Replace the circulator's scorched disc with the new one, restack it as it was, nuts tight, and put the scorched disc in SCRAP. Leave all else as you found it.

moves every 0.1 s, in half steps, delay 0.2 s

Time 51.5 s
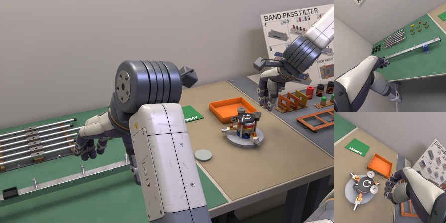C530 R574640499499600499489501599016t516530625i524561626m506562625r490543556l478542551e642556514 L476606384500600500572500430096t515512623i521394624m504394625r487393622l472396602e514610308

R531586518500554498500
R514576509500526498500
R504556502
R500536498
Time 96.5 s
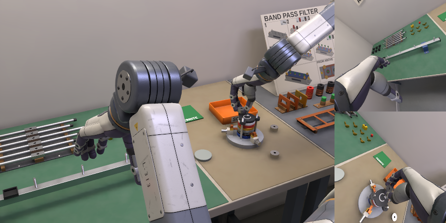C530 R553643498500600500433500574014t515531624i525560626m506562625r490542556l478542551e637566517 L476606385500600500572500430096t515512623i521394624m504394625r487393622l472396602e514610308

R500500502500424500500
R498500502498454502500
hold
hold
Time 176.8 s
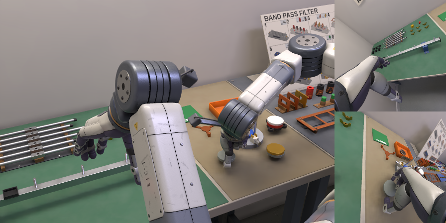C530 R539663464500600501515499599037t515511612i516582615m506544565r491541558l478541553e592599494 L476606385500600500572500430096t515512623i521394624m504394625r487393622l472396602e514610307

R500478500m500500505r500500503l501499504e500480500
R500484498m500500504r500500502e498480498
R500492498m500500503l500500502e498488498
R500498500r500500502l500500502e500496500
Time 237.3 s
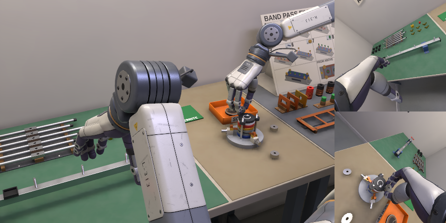C530 R553642499500600500422500437018t516530625i524564626m506562625r490543556l478542551e647567519 L476606385500600500572500430096t515512623i521394624m504394625r487393622l472396602e514610307

R500498498500388500500i500504500m500505500r500498506l501497503
R498500498500382500500i500501500m500504500r500499504l500499504
R498500500500380500500m500501500r500497504l500499503e392522465
R500500500500380498500r500499505l500501504
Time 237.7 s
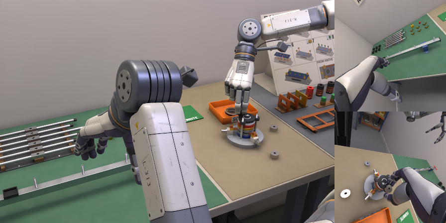C530 R554642499499600500479500402029t515525625i524569626m506569625r490541559l478540553e637577520 L476606385500600500572500430096t515512623i521394624m504394625r487393622l472396602e514610307

R500500498502380498500m500499500l501499505
R500500498502380500500
R500500500502380500500r500500502
R500500502502380498500e446484457
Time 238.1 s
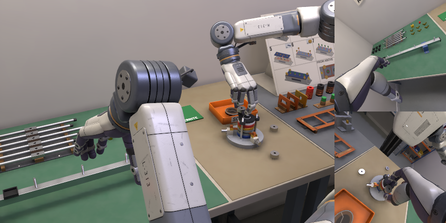C530 R553642499499600499558500419029t515525625i524569626m506569625r490540564l479540558e617581513 L476606385500600500572500430096t515512623i521394624m504394625r487393622l472396602e514609307

R498498502502380498500r500500501
R498498500502380500500e479454469
R500498500502380500500
R502500500502380500500e510450491
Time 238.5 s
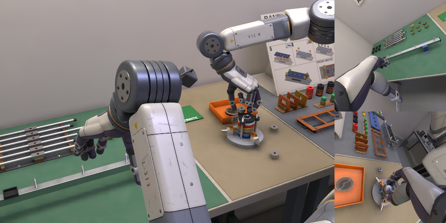C530 R553642499500600499599500488029t515525625i524569626m506569625r490540566l479539559e606579505 L476606385500600500572500430096t515512623i521394624m504394625r487393622l472396602e514609307

R502500502502382500500
R500500502500382500500
R500500500500380500500
R500500500500382500500
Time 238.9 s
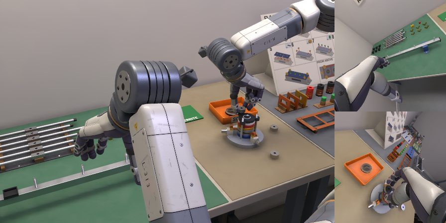C530 R553642499500600500575500566029t515525625i524569626m506569625r490540566l479539559e608570503 L476606385500600500572500430096t515512623i521394624m504394625r487393622l472396602e514610307

R500498500500382500500
R500500500500382500500
R500500500500382500500
R500500500500382500500
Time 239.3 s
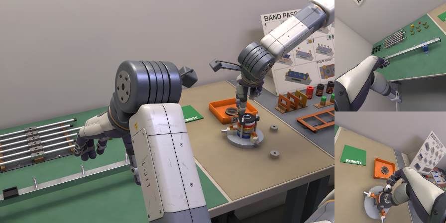C530 R553642499500600500502500600029t515525625i524569626m506569625r490540566l479539559e619564509 L476606385500600500572500430096t515512623i521394624m504394625r487393622l472396602e514610307

R502500500500382500500
R502500502500386502500
R500502502498394502500
R500502502498406502500e565520515
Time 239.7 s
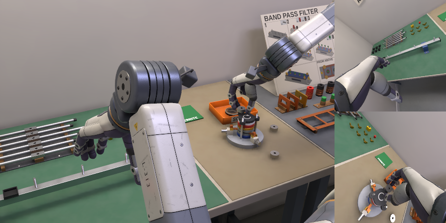C530 R553642498501600501428500569029t515525625i524569626m506569625r490540566l479539559e638566517 L476606385500600500572500430096t515512623i521394624m504394625r487393622l472396602e514610307

R498502504500418502500
R498500504500446502500
hold
R500500502498494500500
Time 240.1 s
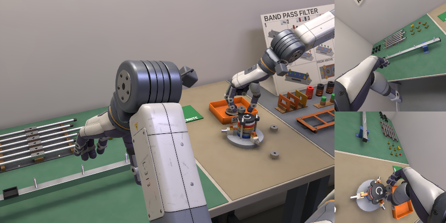C530 R553642499500600501401500514029t515525625i524569626m506569625r490540566l479539559e652570521 L476606385500600500572500430096t515512623i521394624m504394625r487393622l472396602e514610307

hold
R500502500500500500500
hold
hold
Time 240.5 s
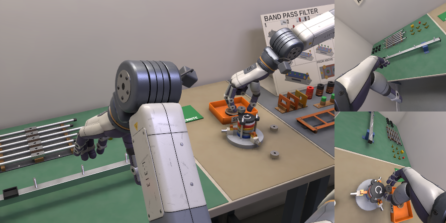C530 R553642499500600500400500508029t515525625i524569626m506569625r490540566l479539559e654571522 L476606385500600500572500430096t515512623i521394624m504394625r487393622l472396602e514609307

Rt500506500i500494500m500495500
R500500500500502498500
R500500500500504498500t500506500i500494500m500495500
R498498500500504500500t500505500i500494500m500495500
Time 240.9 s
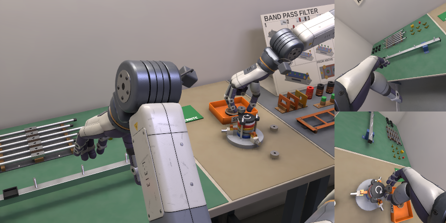C530 R553643499500600500400500508024t515527625i524566626m506567625r490540566l479539559e654571522 L476606385500600500572500430096t515512623i521394624m504394625r487393622l472396602e514609307

Rt500500499i500499500m500495500
R500500498500504500500m500495499
R500500498500514500500t501507498i499496499m500499499
R502500500500526500500t502514497i499492498m500497498r500501498l500500498
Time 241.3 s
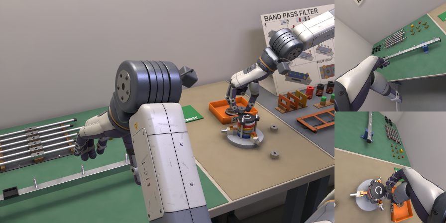C530 R553642499500600500401500511019t514528625i524563626m506562626r490540566l479539559e653571521 L476606385500600500572500430096t515512623i521394624m504394625r487393622l472396602e514609307

R502500500500550500500t502518495i499490497m499494497r500500497
R500500500500572500500t503515496i499492497l501500497
R498500498500594500500i498491497r500500497e431474481
R498500500500610500500t503515496i498491497m500493497r500500497l501501497
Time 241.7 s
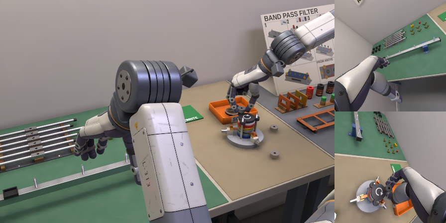C530 R554643499500600500406500535016t514531624i525562626m506563625r490540564l479539558e651570521 L476606385500600500572500430096t515512623i521394624m504394625r487393622l472396602e514609307

R498500500500618500500i498490497
R498500500500620500500r500500497l500500498e392486457
R500500500500620498500l500500498
R500500500500618498500
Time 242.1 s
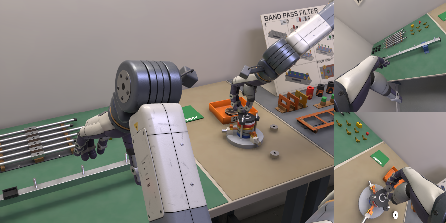C530 R553643499500600499455500589016t513530624i524562626m506562625r490540561l479540555e636566516 L476606384500600500572500430096t515512623i521394624m504394625r487393622l472396602e514610307

R500500500500618498500t504516495r500501497l500501498
R500500500500620498500
R500500500500618498500e439526469
R500500500500618500500
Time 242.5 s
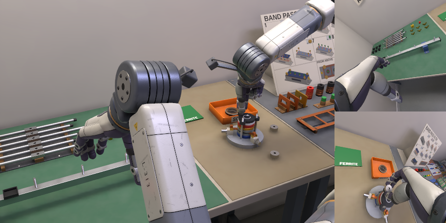C530 R553643499500600500535500594016t513530624i524561626m506562625r491541558l479540552e617567508 L476606384500600500572500430096t515512623i521394624m504394625r487393622l472396602e514609307

R500500500500618500500t504516495i498491497r499501499l500501499
R500500500500618500500
R500500502500618500500
R500500502500618500500e500526508
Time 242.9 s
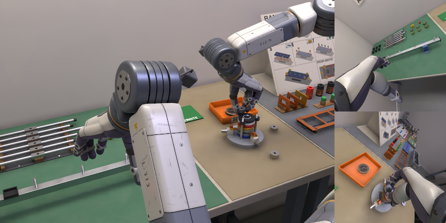C530 R553643499500600500593500538016t514530624i524561626m506561625r490541557l479541551e607573504 L476606385500600500572500430096t515512623i521394624m504394625r487393622l472396602e514610307

R502500502500616500500t504516496r500502499
R502500500500618500500
R502500500500618502500
R502500502500618502500
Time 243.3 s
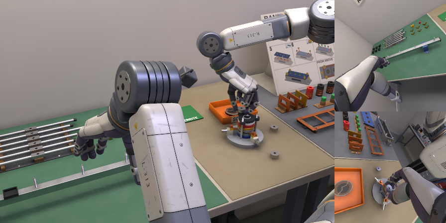C530 R553643499500600500591500458016t514530624i524562626m506561625r490543556l478542551e606579505 L476606385500600500572500430096t515512623i521394624m504394625r487393622l472396602e514610307

R502500500500618502500e580494548
R502500500500618502500
R502500500500618502500
R502500500500618502500e604474535
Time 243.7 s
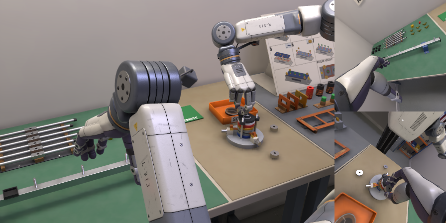C530 R553643499500600501531501405016t514530625i524562626m506561625r490543555l478542551e618580513 L476606385500600500572500430096t515512623i521394624m504394625r487393622l472396602e514610307

R502500500500618502500
R502500500500616502500e594446509
R502500498500602504500
R502500498500580504500
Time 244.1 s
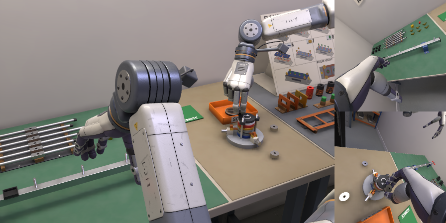C530 R553643499501600501452501412016t514530625i524562626m506561625r490543555l478542551e637575520 L476606385500600500572500430096t515512623i521394624m504394625r487393622l472396602e514610307

R502500498500546502500e528472493
hold
hold
hold
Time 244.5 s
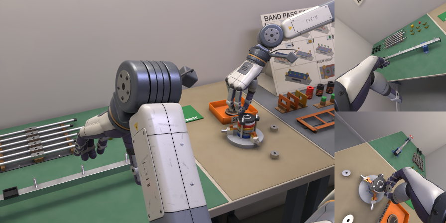C530 R553643499501600500417500444016t514530625i524562626m506561625r490543555l478542551e647565519 L476606385500600500572500430096t515512623i521394624m504394625r487393622l472396602e514610307

hold
R500498498500488502500t502508498i499495499m500497499
R500498498500474500500t501500500i501500500m500499500
R500498498500450500500t500498500i500502500m500502500
R500496498500426500500t499496500i500504500m500504500
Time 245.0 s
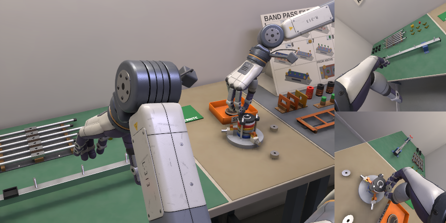C530 R553643499500600500419500442016t514530625i524562626m506561625r490543555l478542551e647566519 L476606385500600500572500430096t515512623i521394624m504394625r487393622l472396602e514609307

R500498500500404500500t499495500i499507500m500507500r500499502l500499501
R500500500500390500500t500496500i499505500m500507500r500496503l501497503
R500502500500384500500m500504500r500499505l500498505
R500500500500380500500t501500499i500500499m500501500r500499504e396522465
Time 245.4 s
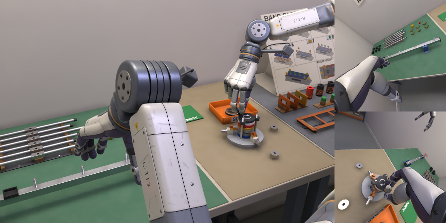C530 R553642499500600500454500411024t514526625i524566626m506566625r490543556l478541551e640575521 L476606385500600500572500430096t515512623i521394624m504394625r487393622l472396602e514609307

R500500500502380500500m500499500r500500507
R500500498502380498500r500499505l500501503
R500500500502382498500r500499504
R498500500502382498500r500500502l501500502
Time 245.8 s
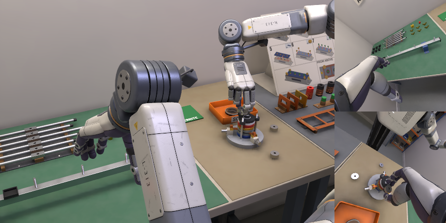C530 R553642499499600500533500406029t515525624i524568625m506569625r490541562l478539556e621581515 L476606385500600500572500430096t515512623i521394624m504394625r487393622l472396602e514609307

R498500500502382500500e452482460
R500500500502380500500l501500501
R500498500502380500500l500500501e481450469
R500500502502382500500
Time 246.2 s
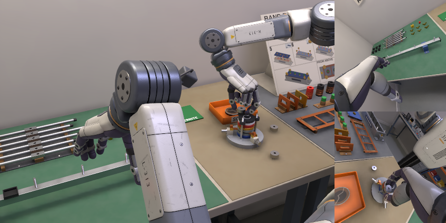C530 R553642498499600499587500451029t515525624i524569625m506569625r490540566l478540558e607581507 L476606385500600500572500430096t515512623i521394624m504394625r487393622l472396602e514609307

R500498502502382500500l500499501
R502500500502382498500e524460503
R500500500502382500500
R500500500500382500500
